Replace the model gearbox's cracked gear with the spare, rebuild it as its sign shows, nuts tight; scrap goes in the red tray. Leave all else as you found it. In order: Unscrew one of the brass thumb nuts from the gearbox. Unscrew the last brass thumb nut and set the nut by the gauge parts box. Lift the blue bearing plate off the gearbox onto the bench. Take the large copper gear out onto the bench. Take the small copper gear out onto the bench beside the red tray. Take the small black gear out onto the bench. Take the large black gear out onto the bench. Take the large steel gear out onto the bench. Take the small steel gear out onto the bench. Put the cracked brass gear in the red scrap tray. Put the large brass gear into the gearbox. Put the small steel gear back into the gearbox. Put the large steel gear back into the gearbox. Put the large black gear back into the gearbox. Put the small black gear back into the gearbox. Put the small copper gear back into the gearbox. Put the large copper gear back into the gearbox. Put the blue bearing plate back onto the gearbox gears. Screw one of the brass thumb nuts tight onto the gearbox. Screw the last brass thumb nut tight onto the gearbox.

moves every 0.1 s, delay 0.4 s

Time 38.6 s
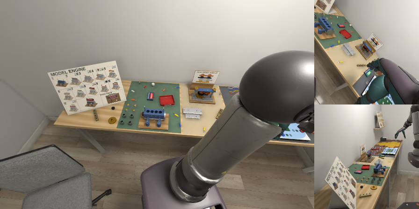C551 R614615316500600500475500597096t515488623i521606624m504606625r487607622l472604602e544531282

hold
B499495500
B497483500
B494468500
B492455500
R504501500 B490448500
B490448501
B491455501
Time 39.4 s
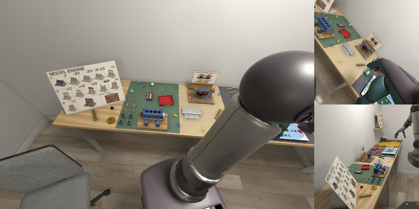C551 R614614316501600500475500597096t515488623i521606624m504606625r487607622l472604602e543531282

B494468500
B497484500
hold
hold
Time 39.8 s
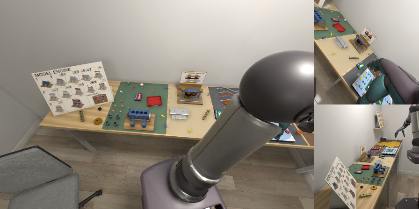C551 R613615316500600500475500597096t515488623i521606624m504606625r487607622l472604602e540531282

hold
hold
hold
hold
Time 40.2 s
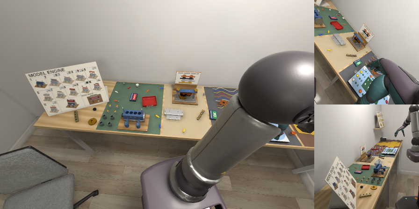C551 R613615315500600500475500597096t515488623i521606624m504606625r487607622l472604602e543531281

hold
hold
R500498500
R500492500e500493500
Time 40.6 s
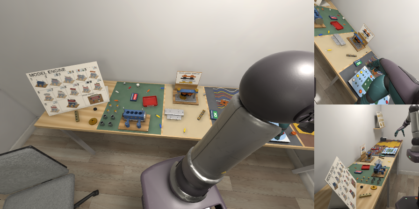C551 R614615316500600500475500597096t515488623i521606624m504606625r487607622l472604602e543531282

R500484500e500484500
R499476500e500476500
R499469499e499472499
R499466499e498471499
R500467499e499471499
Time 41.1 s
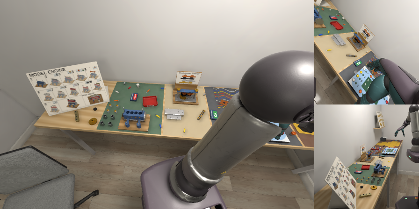C551 R614615316500600500475500597096t515488623i521606624m504606625r487607622l472604602e543531282

R499470500e500471500
R500471500e500471500
R499472500e500471500
R500471500e500471500
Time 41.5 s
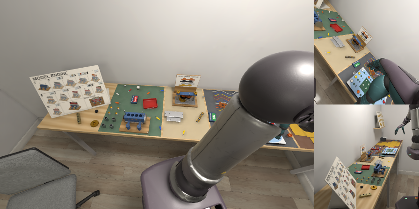C551 R614614316500600500475500597096t515488623i521606624m504606625r487607622l472604602e543531281

R499471500e500471500
R500470500e500471500
R499472500e500472500
R500477500e502473501
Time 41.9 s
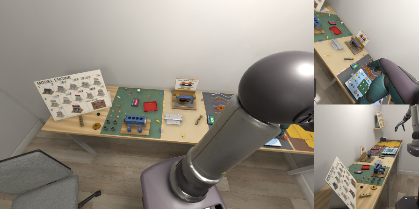C551 R614613316500600500475500597096t515488623i521606624m504606625r487607622l472604602e543531281

R499484499e502478502
R500492499
hold
hold
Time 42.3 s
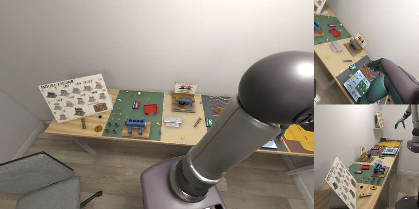C551 R614613316500600500475500597096t515488623i521606624m504606625r487607622l472604602e543531281

hold
R499499500
Rr500499500
Ri501500500m501500500r500480501l501492504
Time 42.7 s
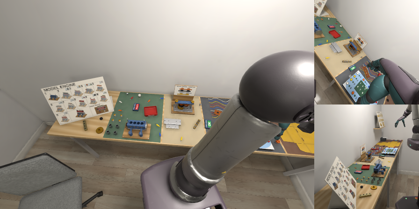C551 R614615316500600500475500597096t515488623i521606624m504606625r487607622l472604602e544531282

Ri502500500m502500500r501448487l503463506
Ri502500500r502438457l507439486
Rr502461448l506448460
Rr502488463l504476456
Rr501499488l500497472
Rr500500498l500500492
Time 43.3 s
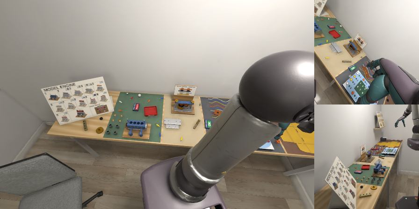C551 R614615316500600500475500597096t515488623i523605624m505606625r488565615l474577609e543531282

R499499502t500505501i500493501m500494500r500500497l500501496
R495500511500501500500t500512501i500485501m500488500
R490500523500502500500t500514501i501486501m500488500
R484501537500503500500t500513500i501489500m500488500
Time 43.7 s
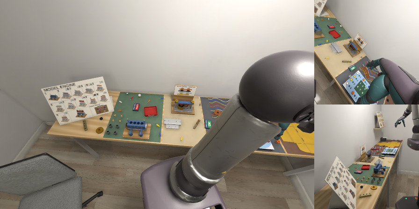C551 R614615316500600500475500597096t515488623i523606624m506606625r490540569l479539562e543531282

R480501548500504500500t500512500i500489500m500488500
R477502555500504500500t500513500i500490500m500488500
R476503558500504500500t500512500i500489500m501488500
R476504559500505500500t500511500i500495500m501488500
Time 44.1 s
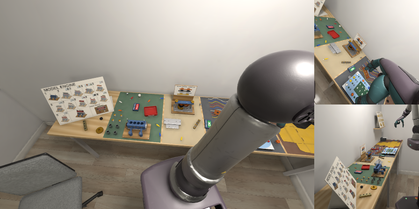C551 R612615320500600500476500597076t515501624i524590626m506594625r490540566l478539560e543531282

R475506559501505500500t500502500i500494500m500495500
R475508558501505500500t500502500m500496500
R475509558501504499500t500502499i500497499m500498499
R476511557500504499500t501518496i499492498m500490497r500501498l501500498
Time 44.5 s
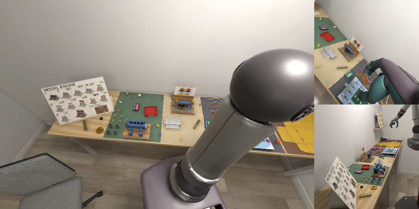C551 R605616337500600499480500598047t515516624i524577626m506578625r490540566l478539559e540530282

R476513557500505500500t500504500i500497500m500498500r500500499l501500500
R476516556501505500500t501513498i499493499m499494499r500500498l500500499
R477519556501505500500t499492502i500504501m500505502r500500501l500500501
R477521555501505500500
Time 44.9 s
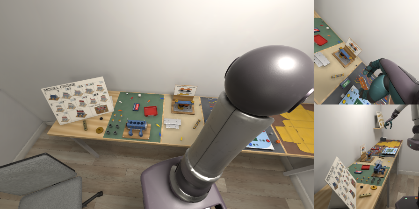C551 R598619356500600500486500599036t515521624i524572625m507572625r490540566l479539559e539530285

R478524553501505500500
R478528552501504500500
R479532549501504499500
R480536547500504499500
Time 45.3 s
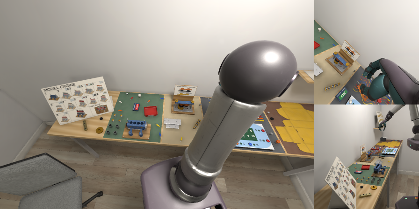C551 R590624375500600500491500600027t515527624i523569625m506570625r490540565l479539559e540532292

R482540543500505500500
R483545539501505500500
R485549535501505500500
R487553529501505500500
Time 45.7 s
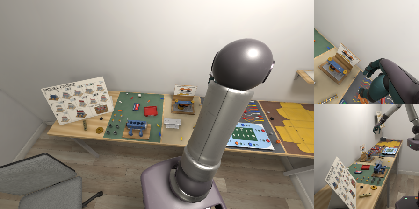C551 R583633391500600500496500600036t515521625i523572625m506572626r490540566l479539559e541536303

R489555524501505500500
R492558518500505500500e513530532
R495559513500505499500e517530529
R496554508500504500500e520528523
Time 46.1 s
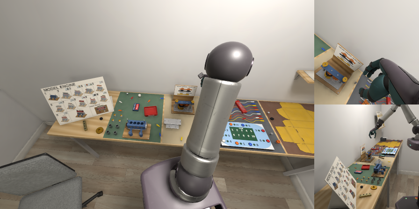C551 R578648404500600500501500600036t515521625i523572625m506573626r490540566l479539559e542544316

R497545504501503500500e522523516
R499529500501502500500e517515509
Re510508504
hold
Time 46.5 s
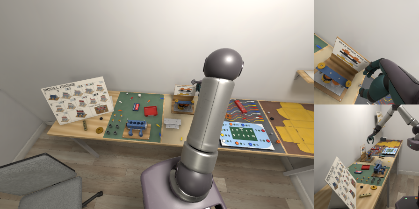C551 R576667411500600499506501600036t515521625i523572625m506573626r490540566l479539559e546553326

hold
hold
hold
R500499499
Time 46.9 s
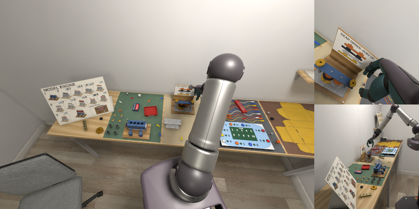C551 R575676411500600500509500600036t515521625i523572625m506573626r490540566l479539559e552559330

R499500499
R494507499
R488516499
R488527499500501500500
R492534499t500502500i500499500m500499500
R497532499t501510498i500496499m500495498r500500499l500500499
R499526499t500506500i500495500m500494500r499500500l500499500
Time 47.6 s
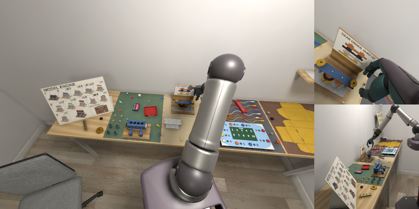C551 R574678412500600500509500600036t515521625i523572625m506573626r490540566l479539559e553559330

R500515499t500504500i500496500m500495500
R499507499t500498501i500496501m500496501l500500501
Rt500498500i500495500m500495500
R499500499500501500500t500498500i500494500m500495500r501500500
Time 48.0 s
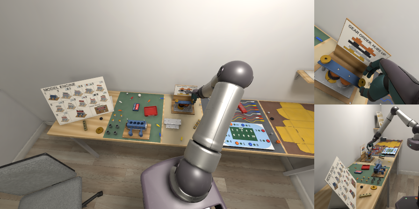C551 R572688411500600500509500600028t515527624i523569625m506569625r490540566l479539559e563565331

Ri500494500m500494500
Ri500494500m500497500
Rt500502500i500498499m500498499
Rt501514497i499494498m499493497r500500499l500500498
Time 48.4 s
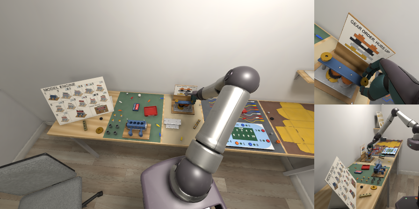C551 R572691412500600500510500600023t515526624i523564626m506563625r489540566l478539560e570569330

R500499499500488500500t503526492i498488495m499488494r500500497
R500499499501468500500t504534486i497483493m499482491l501500497e496504506
R500499500500448500500r500500497
R499499499500436500500t504534486i497481492m499486493r500500497l501501497
R499499498499430500500m499488494
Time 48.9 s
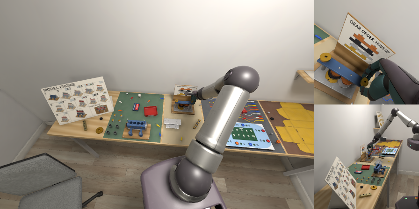C551 R572691412500600500510500599019t515527624i524560626m506561626r490540566l478539559e570569330

R499499497499428500500r500500497l500500498
R500499496499427500500t504535485i495483493l500500498
R500499496500427500500t505534485r499500497l500500498
R501499496500438500500t503520494i497490496m500494497r500500499l500500499
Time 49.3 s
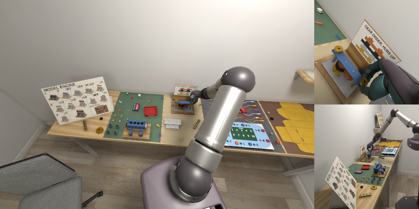C551 R572691413500600501466499594014t515528624i524559625m506556624r491540562l479540556e569572333

R501499496499459500500t500501500i501498499m500499500r500500501l500500501
R501498496499479500500t500497500i501500499m500501500
Rt500495500i501502500m500503500
Rt500495500i500505500m500507500r500500502l500500502
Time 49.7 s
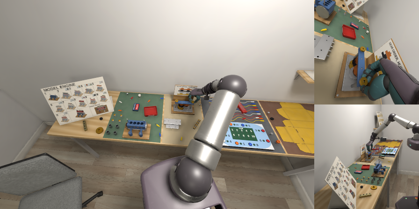C551 R571691412500600501409500541013t514530624i524559626m506556624r490540559l479540553e572586339

Rt500498501i499505500m500508500
Rt501502500i498504499m500507500r500500502
Rt501503500i498501500m500503500r500500502l500500502
Rm500500501r500500502
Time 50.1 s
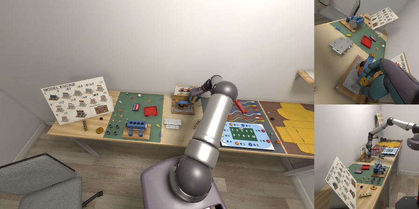C551 R572691411500600500400500507019t514527624i526562626m506559625r491540560l479540554e571596342

Rr500500502l500500502
Rm500499500r500500502l500500502
R498498498
Rr499500502l501499501
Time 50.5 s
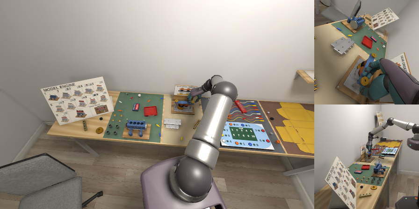C551 R572691411500600500400500506027t515526624i524567625m506568625r491540562l478540556e571596342

Rl501499501
hold
hold
R507498509
R512497516
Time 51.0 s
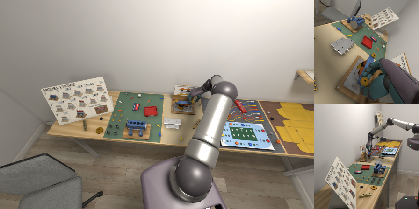C551 R572691411500600500400500506025t515527624i524567626m506567625r490540565l478540559e571596342

R508498507
R500499490
R501499471i499495499
R503498462i499494499
R487498473i499494498
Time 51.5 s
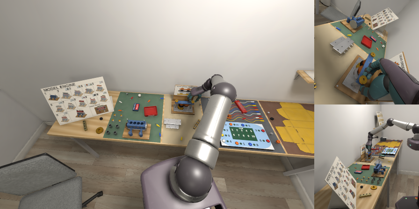C551 R573690414500600500400500506026t515527624i524569626m506567625r490540566l479539560e571599343

R470499489i500498499m500494499
R475499509i500501500m500495499
R492499521m500499500
R498499529
